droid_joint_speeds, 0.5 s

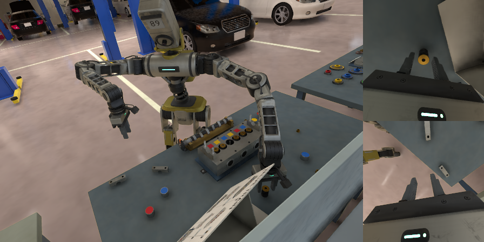R joints 108 31 -106 96 -75 82 -42, 456 -116 221, 0 0 -100, 97 24 0, 35. L joints 86 52 -119 48 -69 65 12, 508 499 44, 0 0 -100, 34 -94 0, 45. Torso joints 456. Base. Camera 1043 408 758, -76 -31 -57, -29 95 -14

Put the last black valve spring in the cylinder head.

[0.00, 0.00, 0.00, 0.00, 0.00, 0.00, 0.00, 0.68, 0.00, 0.00, 0.00, 0.00, 0.00, 0.00, 0.00, 0.86, 0.000, 0.000, 0.000, 0.000]
